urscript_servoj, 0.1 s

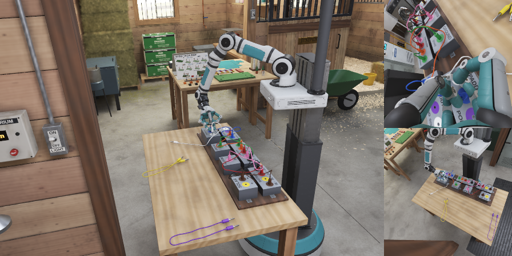R joints 27 62 95 39 69 22, 475 -45 117, -22 76 -61, 10 -61 -79, 28, tips 0 28 99, 26 -8 109, 13 14 148, -14 14 148, -26 -8 108. Torso joints 882. Base. Camera 598 1619 891, 0 -91 -42, -100 2 -5
servoj([0.4679, 1.0824, 1.6565, 0.6720, 1.2107, 0.3853])
rq_move(210)
set_thumb([0.000, 0.028, 0.099])
set_index([0.026, -0.008, 0.109])
set_middle([0.013, 0.014, 0.148])
set_ring([-0.014, 0.014, 0.148])
set_little([-0.026, -0.008, 0.108])
set_torso([0.882])
set_base([0.000, 0.000, 0.0000])

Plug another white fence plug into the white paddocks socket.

servoj([0.4678, 1.0836, 1.6555, 0.6724, 1.2116, 0.3839])
rq_move(200)
set_thumb([0.000, 0.028, 0.100])
set_middle([0.016, 0.019, 0.148])
set_ring([-0.017, 0.019, 0.148])
set_little([-0.026, -0.008, 0.109])
